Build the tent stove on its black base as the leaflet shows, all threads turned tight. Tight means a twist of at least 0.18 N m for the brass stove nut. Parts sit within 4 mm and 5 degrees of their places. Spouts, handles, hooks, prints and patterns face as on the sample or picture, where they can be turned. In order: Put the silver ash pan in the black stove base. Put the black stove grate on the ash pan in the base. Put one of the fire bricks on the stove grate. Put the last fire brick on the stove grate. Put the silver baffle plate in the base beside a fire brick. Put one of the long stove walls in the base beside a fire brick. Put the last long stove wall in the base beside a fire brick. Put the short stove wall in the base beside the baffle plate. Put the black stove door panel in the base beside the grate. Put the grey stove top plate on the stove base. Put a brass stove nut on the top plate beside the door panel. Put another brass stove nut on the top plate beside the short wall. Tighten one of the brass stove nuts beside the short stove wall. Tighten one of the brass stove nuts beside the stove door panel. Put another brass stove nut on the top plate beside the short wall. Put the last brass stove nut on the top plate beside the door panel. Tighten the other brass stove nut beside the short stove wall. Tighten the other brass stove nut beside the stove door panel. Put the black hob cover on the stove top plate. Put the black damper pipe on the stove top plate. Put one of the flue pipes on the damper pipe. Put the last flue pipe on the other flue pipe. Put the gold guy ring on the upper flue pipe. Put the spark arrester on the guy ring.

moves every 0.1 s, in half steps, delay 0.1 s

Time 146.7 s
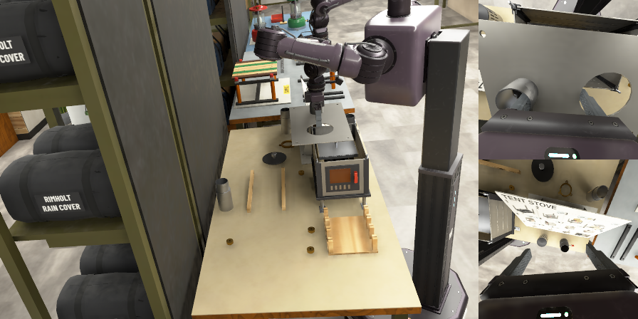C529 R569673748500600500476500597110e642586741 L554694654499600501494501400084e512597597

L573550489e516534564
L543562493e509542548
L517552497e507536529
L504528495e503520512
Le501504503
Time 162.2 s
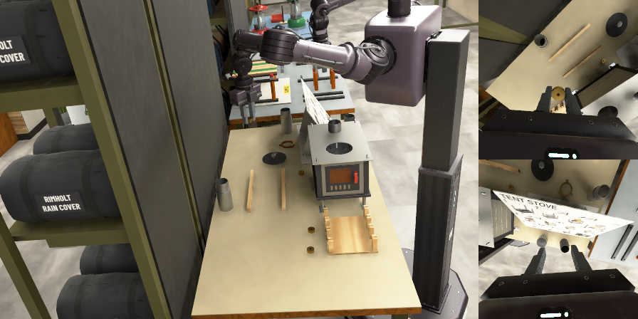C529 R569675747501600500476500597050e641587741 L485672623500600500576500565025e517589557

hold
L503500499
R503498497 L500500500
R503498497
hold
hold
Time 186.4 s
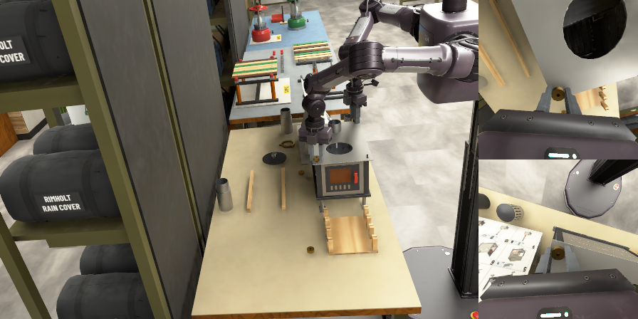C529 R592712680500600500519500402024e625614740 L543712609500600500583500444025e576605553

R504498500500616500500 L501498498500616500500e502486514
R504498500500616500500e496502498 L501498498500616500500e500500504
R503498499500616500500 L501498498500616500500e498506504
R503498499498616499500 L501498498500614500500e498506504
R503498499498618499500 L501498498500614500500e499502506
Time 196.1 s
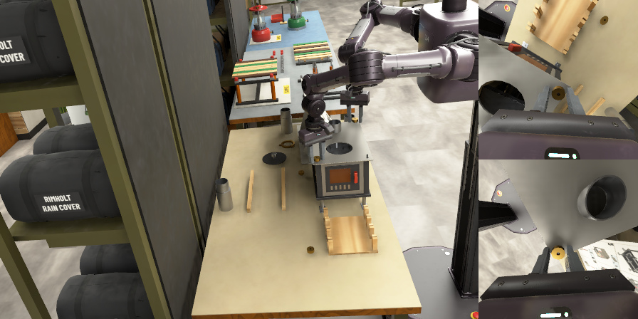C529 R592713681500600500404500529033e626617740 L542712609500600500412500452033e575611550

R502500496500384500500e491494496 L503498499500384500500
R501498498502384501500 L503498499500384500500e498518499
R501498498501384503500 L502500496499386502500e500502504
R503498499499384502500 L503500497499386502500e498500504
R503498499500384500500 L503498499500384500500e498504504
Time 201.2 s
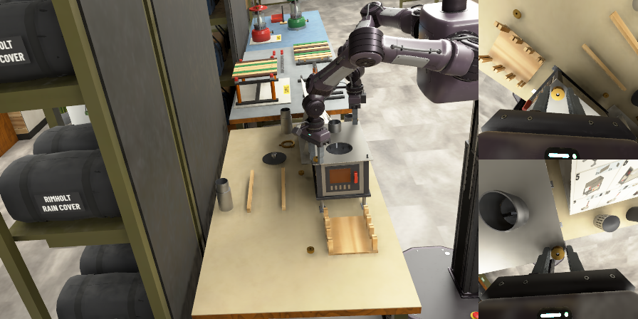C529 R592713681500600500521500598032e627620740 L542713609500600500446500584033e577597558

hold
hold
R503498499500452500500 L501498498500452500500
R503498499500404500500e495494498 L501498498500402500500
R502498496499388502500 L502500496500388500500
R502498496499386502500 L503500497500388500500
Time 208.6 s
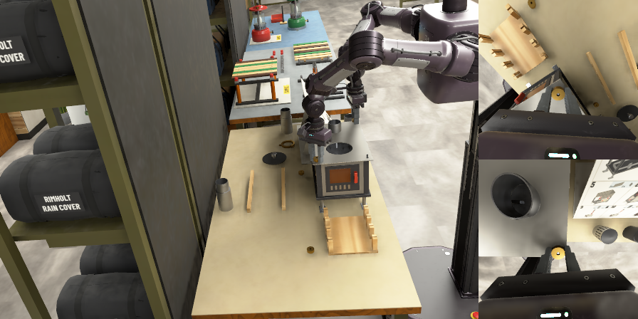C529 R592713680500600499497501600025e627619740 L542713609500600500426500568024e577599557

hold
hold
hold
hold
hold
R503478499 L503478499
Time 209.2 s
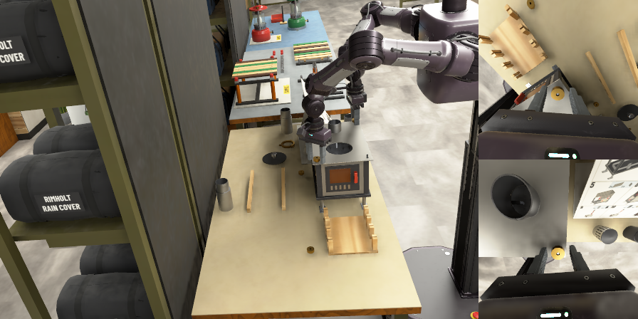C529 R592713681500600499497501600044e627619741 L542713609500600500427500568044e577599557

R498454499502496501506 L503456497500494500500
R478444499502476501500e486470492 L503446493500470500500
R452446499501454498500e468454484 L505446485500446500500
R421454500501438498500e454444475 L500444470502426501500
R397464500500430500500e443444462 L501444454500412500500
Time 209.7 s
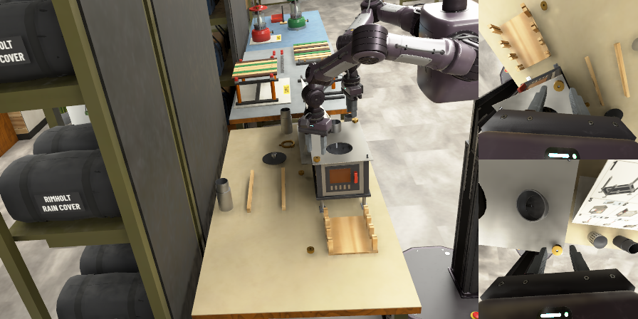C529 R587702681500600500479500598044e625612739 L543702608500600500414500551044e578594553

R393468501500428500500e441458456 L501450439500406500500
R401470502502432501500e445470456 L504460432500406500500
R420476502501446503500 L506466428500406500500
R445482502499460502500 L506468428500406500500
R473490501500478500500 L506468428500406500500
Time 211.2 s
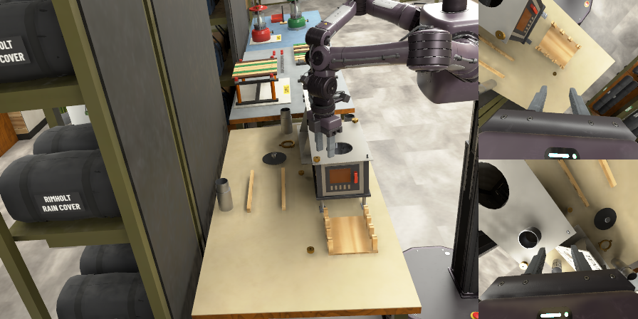C529 R556693682500600500420500559050e609601727 L543674551499600501554501416044e603589508

L503496493498488499500
hold
hold
hold
L503498499
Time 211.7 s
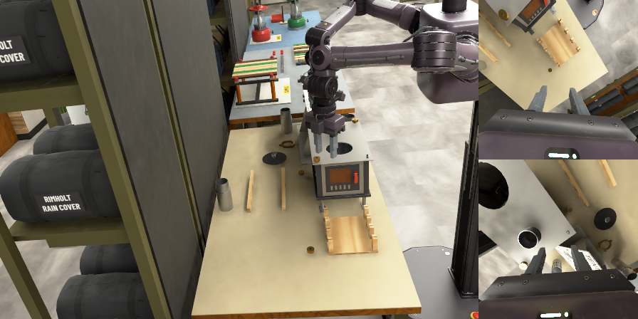C529 R555693682500600500420500559050e609601727 L543672548500600500568500426044e604590507

hold
R504498502
hold
hold
hold
B501503500
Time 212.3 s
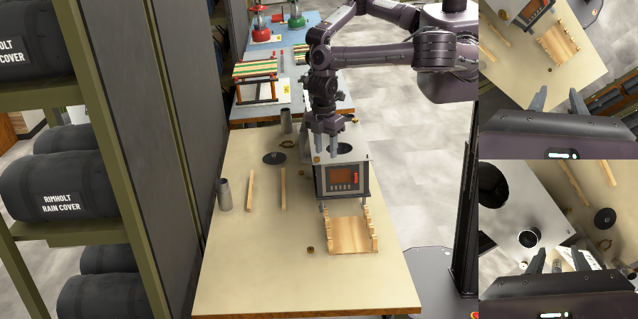C529 R556693682500600500420500559050e609601727 L543672548500600500567500426044e604590507

B504513500
B508527501
B512540501
B515548501
B516550501
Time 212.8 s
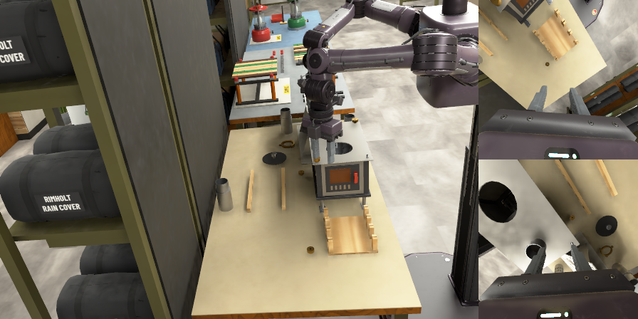C529 R551693669500600499419500559050e605601716 L539672535500600499568500426044e600590496

B515548502
R507500510499500502500 B512541501
B509531500
B505518500
hold
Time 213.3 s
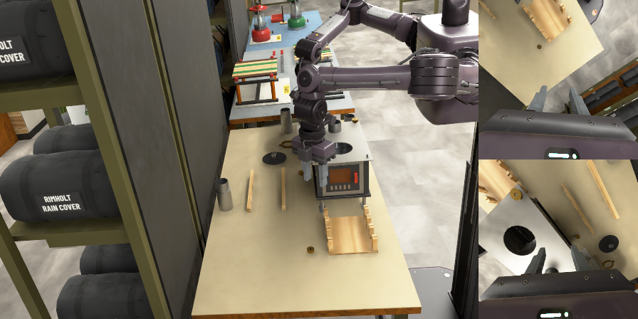C529 R542693645500600500419500559050e596601693 L530672510500600500568500427044e591589472

hold
hold
hold
hold
hold
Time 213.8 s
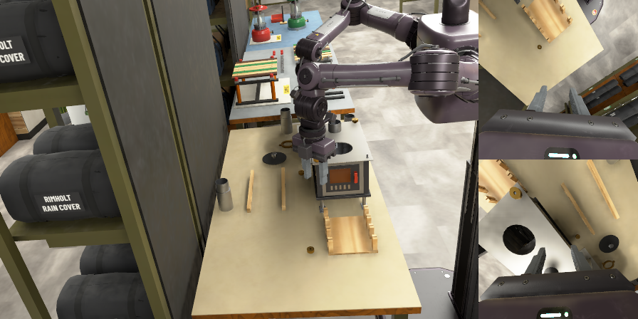C529 R542693646500600500419500559050e596601692 L530672512500600500568500427044e591590471

hold
hold
hold
hold
R479516502500486500500 L502522516500500500506
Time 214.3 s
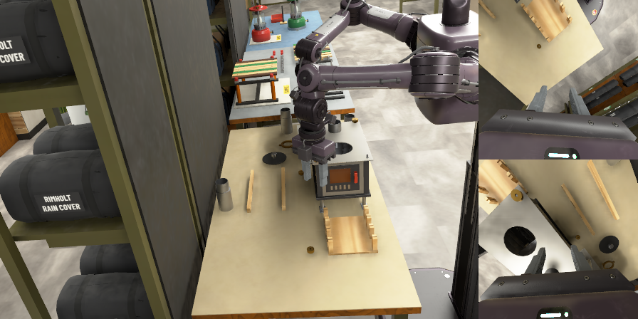C529 R542693645500600500419500559050e596601691 L530672511500600500568500427044e591590470

R453534503499472497500 L500550529
R428550505497458497500 L496578544
R410564506496448498500 L493596556
R404572510496444498500e432530417 L497604562500502500500
R408574514495442498500e433544405 L498604563e447540551
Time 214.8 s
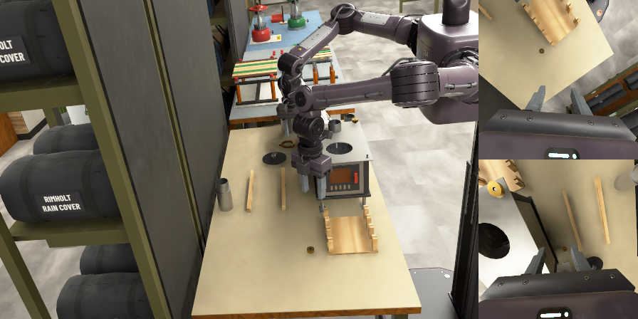C529 R524706647503600498404503527050e585605682 L529692522501600500568499426050e583595476

R426580524494440499500e446572410 L498602563e449544556
R451592537496442500500e459588419 L501600562e452552560
R488596552494442499500e481588448 L500602564e452560564
R524594563493440501500e502584490 L498606563501502503500e461568573
R555586573493440501500e521568527 L497606562
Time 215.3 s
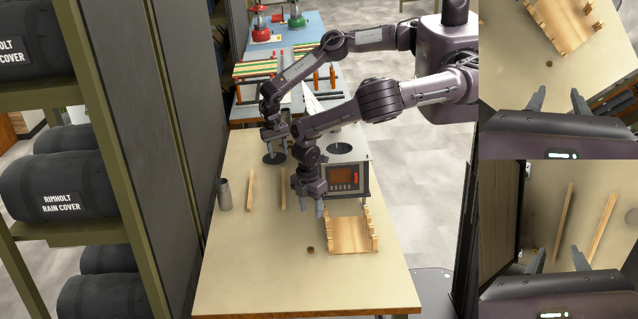C529 R510731657507600495405506470050e573623661 L527722540501600500567499426050e569609491

R574578574493440501500e528548545 L497606560
R577574567491442500500e530544542 L499608552
R574574561491444500500e527546527 L498606543500502500500
R556566542493454501500e518548504 L498590525e505582557
R534552526496466500500e507544484 L500568511e512568536
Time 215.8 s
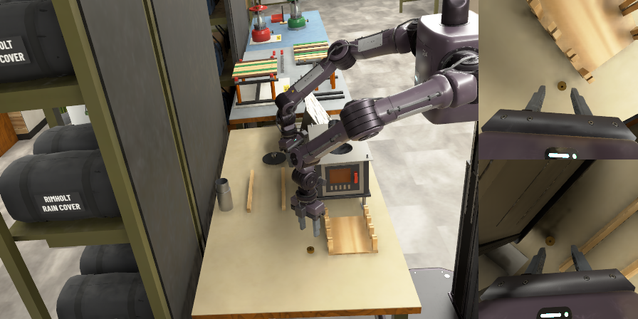C529 R528753676511599492435501424050e581637673 L527752555501600500566499425050e563630511

R519528511498480499500e501526478 L503538499
Re498510484 L502510496
hold
hold
hold
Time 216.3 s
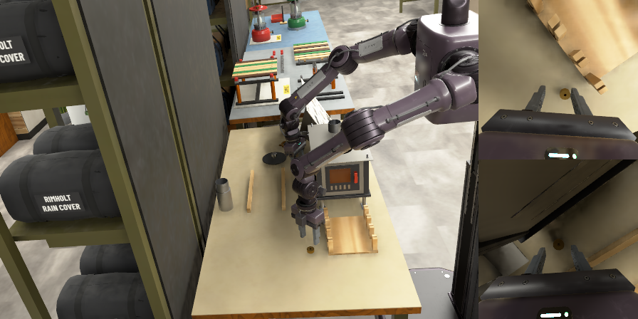C529 R531759678512599492445500417050e582642672 L526759555500600500566500425050e565638515

hold
L501498498
R504496495
hold
hold
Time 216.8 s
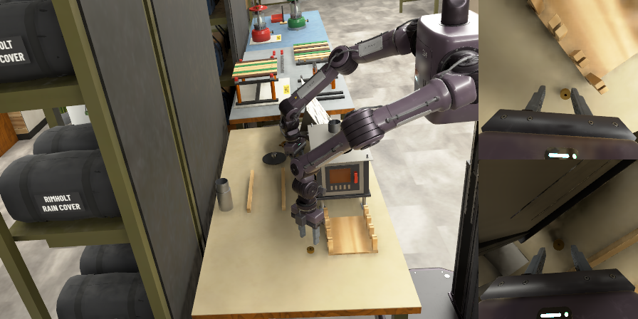C529 R531759678512599492444500417050e582642672 L526759555500600500566500425050e565638515

hold
R507514494 L502504486
R510530491 L501510472
R511532490 L499514467
R506526492501500503500 L500514470
R506514496 L504516482
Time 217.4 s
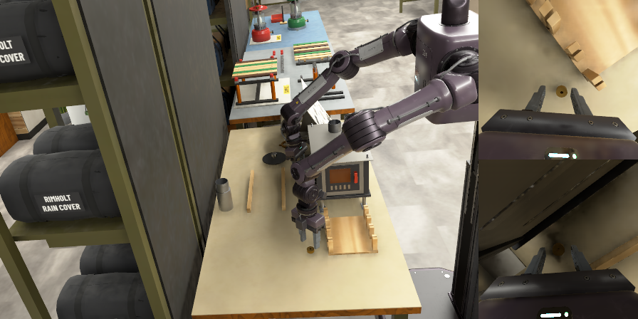C529 R532764677512599492444500417050e582646668 L526761551500600500566500425050e565639513

L503518493
L503520499
L502518501
hold
hold
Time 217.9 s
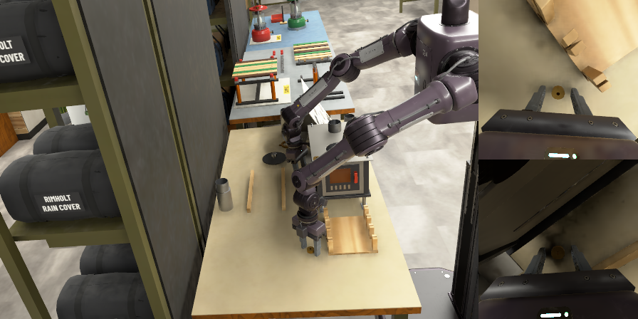C529 R532767677511599492444500417050e583648667 L526766549500600500566500425050e567643514

R505496498500500500460 L502498496499500502460
R505496498500500500460 L503498497499500502460
R505496498500500500460 L503498499500500500460
hold
R503496497500500500460
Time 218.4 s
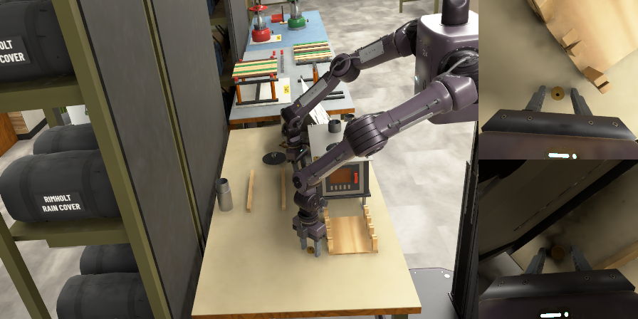C529 R532767677511599492444500417046e583648667 L526767549500600499566500425050e567643514

R503496497500500500468
hold
hold
L503498499502500501460
L503498499502500501472
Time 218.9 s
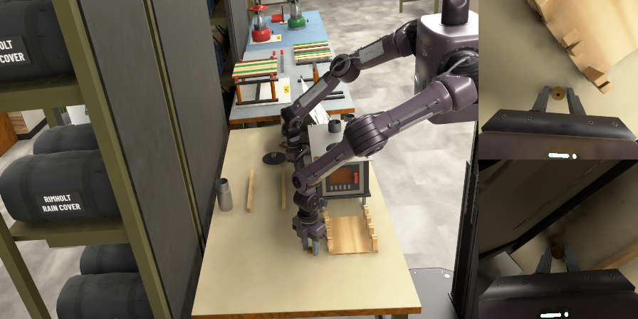C529 R532767677511599492444500417024e582648667 L526767549500600500566500425028e567644515

L502498496500500500500
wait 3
L503498499
hold
hold
R504474502500498500500 L503476499500498500500
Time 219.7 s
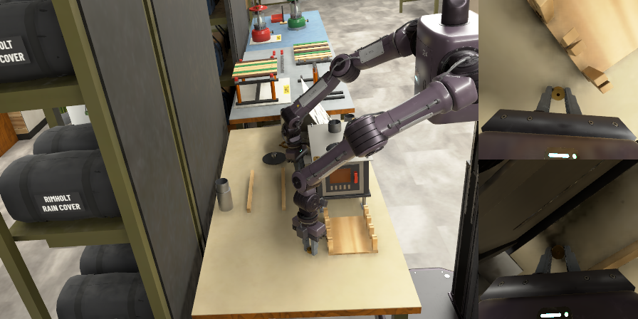C529 R532767677511599492444500417024e582648667 L526767549500600500566500425025e567643514

R500448500500490500500 L505450502500494500500
R491420491500470500500e490450522 L518426513500478500500
R479402478500450500500e483444508 L534410526500462500500
R465400456500438500500e473448482 L548408541500454500500
R455410434501434498500e464462449 L561414551500452500500
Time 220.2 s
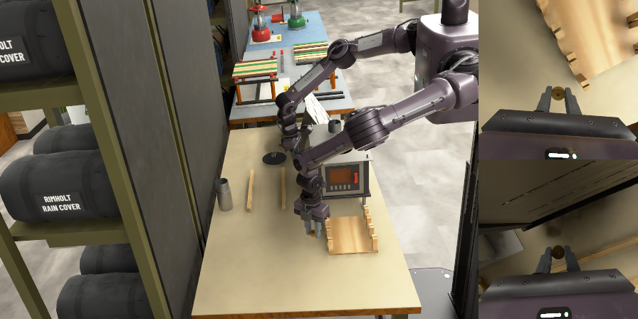C529 R527748674512599495470499405024e581636674 L531749553499600500580500440025e565634506

R448424416501434498500e458476422 L570420559500452500500e498478499
R445436408502434501500 L572426565501452498500e494484515
R444446403502434501500 L573430567501452498500e493490521
R451448408500436500500 L576430566500450500500e492494529
R469440427500442500500e483484425 L576428566500450500500e490474543
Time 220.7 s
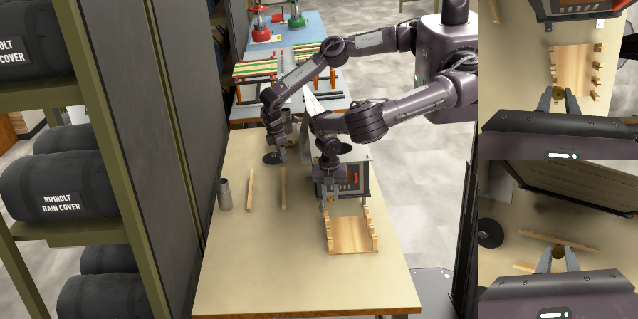C529 R512730650513599505534500406024e571627655 L550728571499600500599501483025e565628504

R494436458500450500500e492466479 L573430567501452498500e487442560
R531444505500452500500e510454552 L571434567501454498500e483432567
R559448546498450499500e526458605 L567438560498456499500e494438567
R570450570498446499500e541454614 L568438563498456499500e501432572
R577458582500440500500 L573434567501454498500e510422577
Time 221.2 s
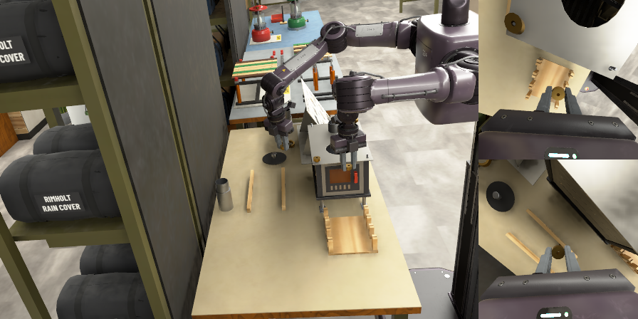C529 R516714648509599511576500435024e573615661 L569709589499600500596501527025e561614520

R582462587500434500500 L573442563501454498500e512448571
R585464586501434498500 L570458559500456500500e513472569
R581468584501436498500 L556486547500462500500e514486563
R579470583501436498500 L535518529502470501500e509506543
R570478570501444498500 L518526514503482499500
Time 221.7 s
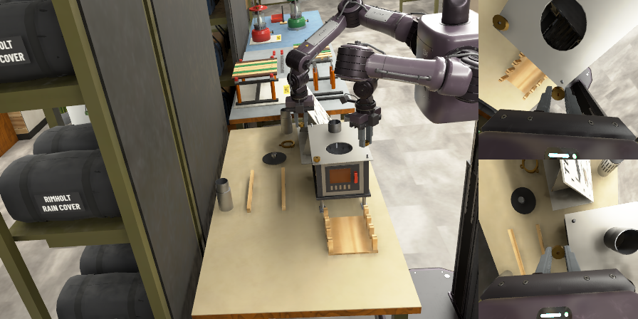C529 R538705673500599514600501491024e594602690 L586700605499600499578501562025e565601540

R553488552501456498500e570514549 L505514502
R532494532501474498500e541516527
R513498510501490498500e512506507
Re496502498 L502498496
hold
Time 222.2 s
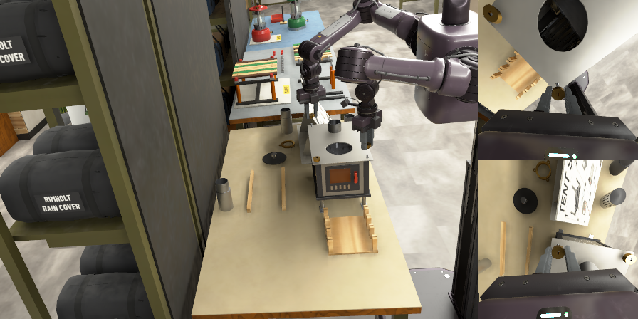C529 R547702684497599514598500520024e611603702 L587703606500600500575500566025e565604542

hold
hold
R504496500
R502496501
hold
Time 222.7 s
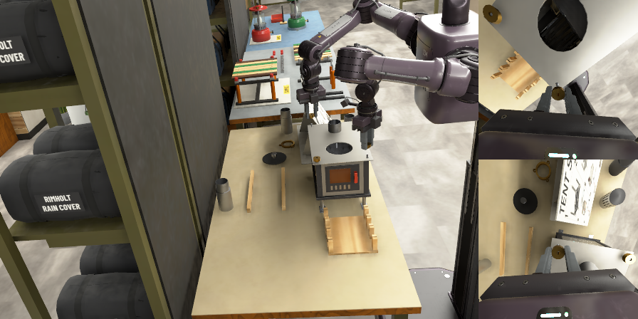C529 R548702684497599514598500519024e611603702 L588703606500600500575500566025e565604543

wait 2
R503498497
hold
R502502496 L503502497
R502508496 L502506495
R502516496 L502516495
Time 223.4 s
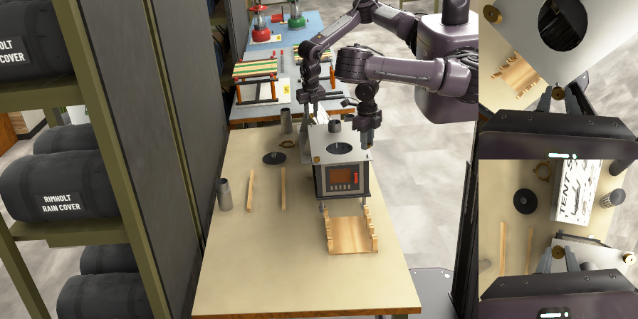C529 R547703684497599514598500519024e610603702 L588703606500600500575500566025e565604543

R502522496e492516499 L502524496
R501522498e497522503 L501522498
R503518499 L501518498
R503516499 L503518499
R503514497 L503516497
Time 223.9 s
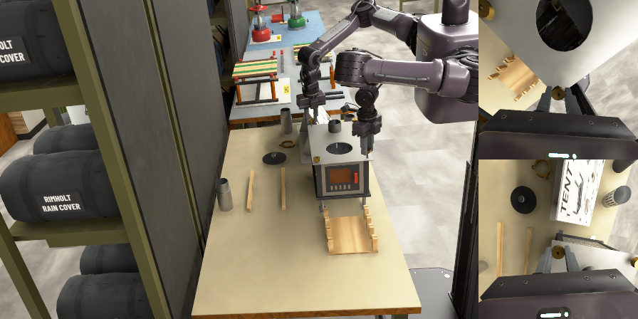C529 R547709684497599514598500519024e609607702 L587709606500600500575500566025e565607543

R503508497 L503508497
hold
hold
R503496499
hold
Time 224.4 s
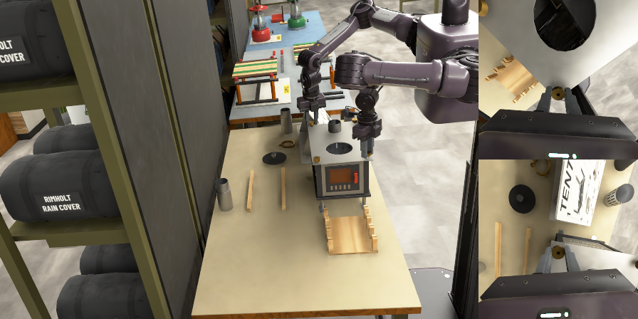C529 R547711684497599514598500519024e609608702 L587711606500600500575500566025e565609544

hold
R502496496
hold
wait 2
R503502499 L503502499
R503504499500500500516 L503504499
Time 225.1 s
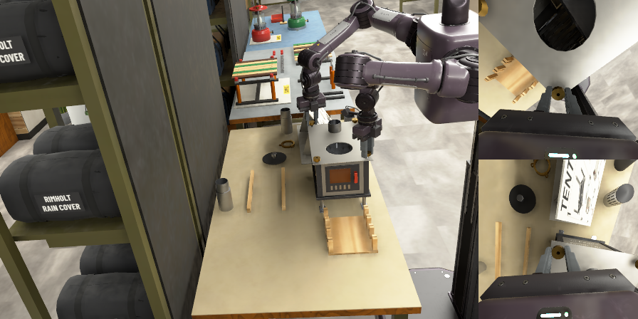C529 R547711684497599514598500519024e608608702 L587711606500600500575500566025e565609544

hold
hold
hold
hold
R503500499
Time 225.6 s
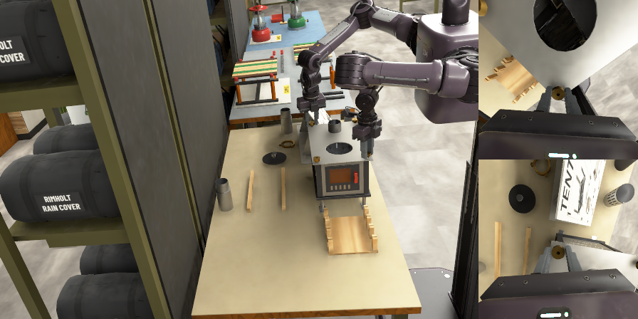C529 R547711684497599514598500519035e608608702 L587712606500600500575500566025e565609544

hold
hold
R503498497486500498500
R503498497471500496460
R503498499479500497500
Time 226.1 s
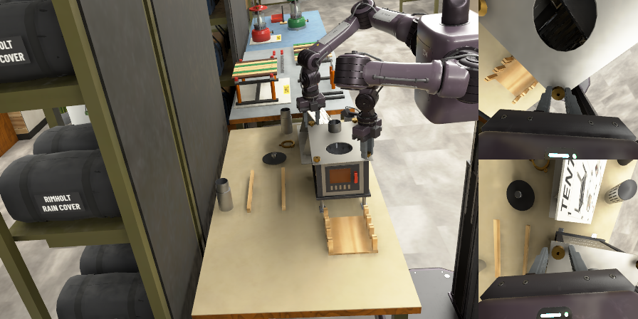C529 R547712683499600506598500519040e609608702 L587712606500600500575500566025e565609544

hold
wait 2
R503498497
hold
hold
R503498497500548500500 L503502499500548500500
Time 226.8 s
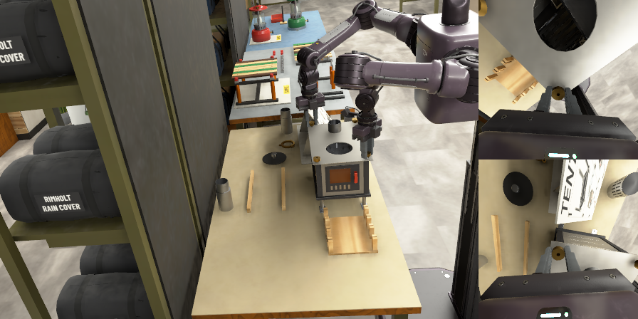C529 R547712684500600500598500519024e611609703 L587712606500600500575500566025e565609544

R503498497500598500500 L503502499500596500500e509470515
R503498497500614500500 L503502499500610500500
R503498497500614500500 L503502499500612500500e513464519
R502498496500614500500 L503502499502614501500
R502498496500614500500e496506498 L503502499502614501500e517464521
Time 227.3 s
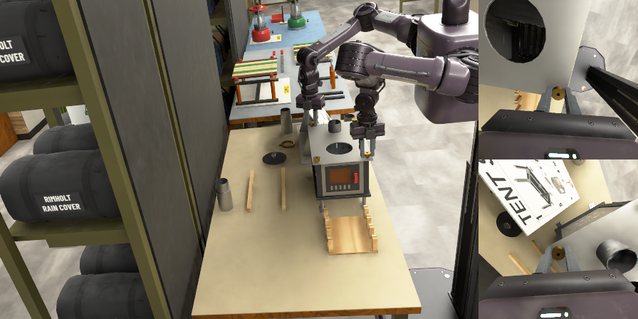C529 R547712684500600500582500443024e612612704 L587712606500600499600500494025e567601547

R501498498500614500500 L503502499500612500500e510482513
R501498498500614500500 L503502499500612500500e504496506
R501498498500614500500 L503502499500612500500e501500503
R501498498499614502500 L503502499500614500500e499504502
R501498498499614502500 L503502499501614498500e498502499
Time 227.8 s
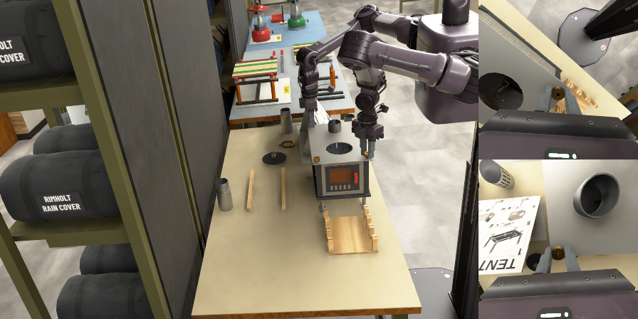C529 R547712683500600500486500401024e612614704 L587712606499600500542500409025e569596550

R503498499500614500500 L503502499501612498500e498504499
R503498499500614500500 L503502499500612500500e498502499
R502498501500614500500 L503502499500612500500e501500503
R502498501500614500500 L503502499500612500500e499504502
R502498501500614500500 L503500499500614500500e499502502
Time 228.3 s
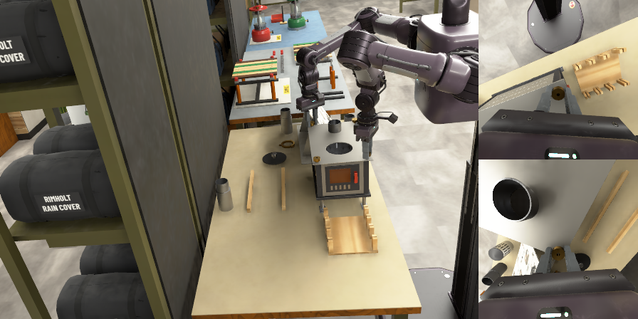C529 R547712683500600500405500467024e613617705 L587712606500600500440500420025e569596550

R503498499500614500500 L503500499500614500500e501500503
R503498499500614500500 L503500499500612500500e498506499
R503498499500614500500 L503500499500612500500e501502503
R504498500500614500500 L503500499501612498500e501500503
R504498500500614500500 L503500499501612498500e498506499
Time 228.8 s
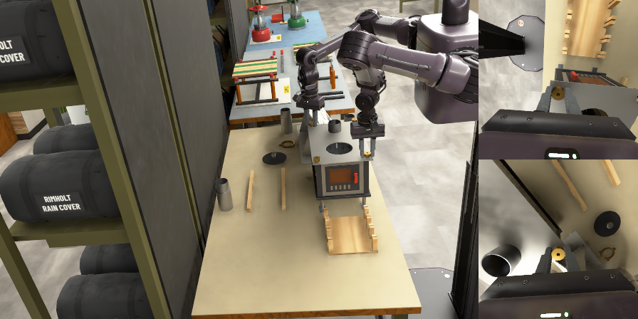C529 R547712683500600500428500570024e614619705 L587712606500600500401500516025e569596550

R504498500501614498500 L503500499500612500500e501502503
R504498500501614498500 L503500499500612500500e501502503
R504498500500614500500 L503500499501612498500e501500503
R505498498500614500500 L503500499501612498500e501500503
R505498498500606500510 L503502499500604500510
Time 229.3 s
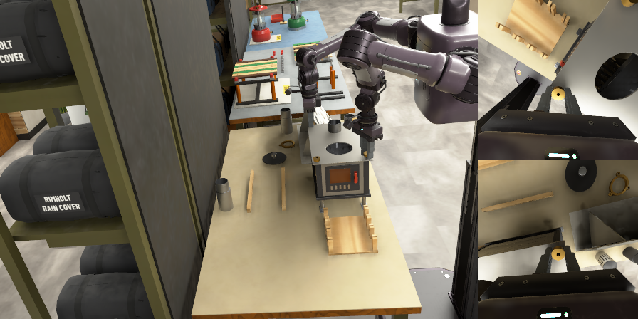C529 R547712684500600500529500596024e614620705 L587712606500600500468500595025e570596550

R503498497500566500509 L503500499500564500508
hold
hold
L502500496
R503498497500500500500
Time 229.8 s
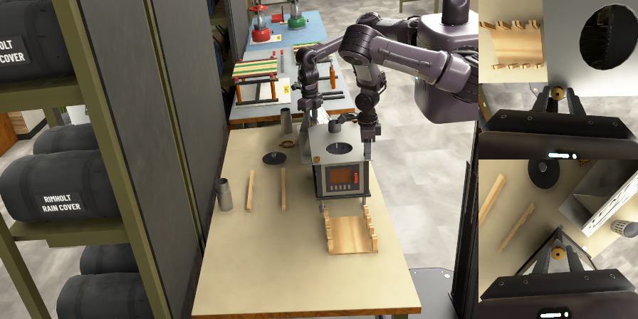C529 R547712684500600500572500569033e614622705 L588712606500600500517500599032e571593552

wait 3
R501498498
hold
R502498496500474500500 L501498498500474500500
R502498496500426500500 L501498498500426500500
R501498498500394500500 L503500497500394500500
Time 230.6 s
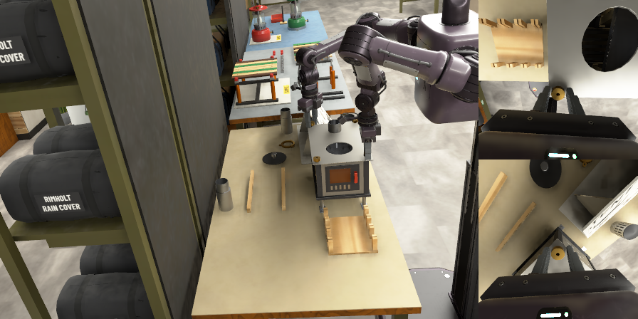C529 R547712684500600500567500575033e614622705 L587712606500600500508500600033e570594551

R503498499500384500500e496492498 L503500497500386500500
R503498497500384500500 L501498498499384502500
R503496497500384500500 L503498499499384502500
R501496498499384502500e492490499 L503500497502384501500
R501498498499384502500 L503500497502384501500
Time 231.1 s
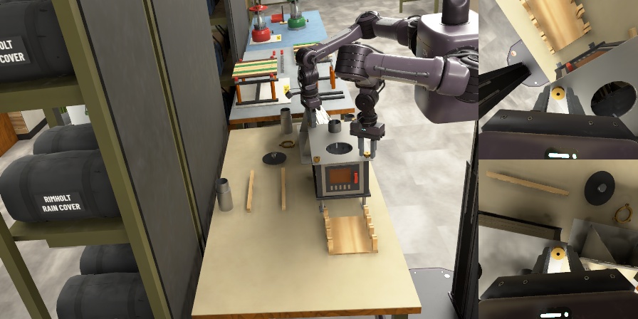C529 R547712684500600500466500594033e614620705 L588712606500600499416500555033e566605546

R502498496502384501500 L502498496500386500500
R503498497502384501500 L501498498499386502500
R503498499500384500500 L501500498499384502500
R503498499500384500500e491490496 L503500499500384500500e501512498
R503498499500384500500 L503498499500384500500e501496503
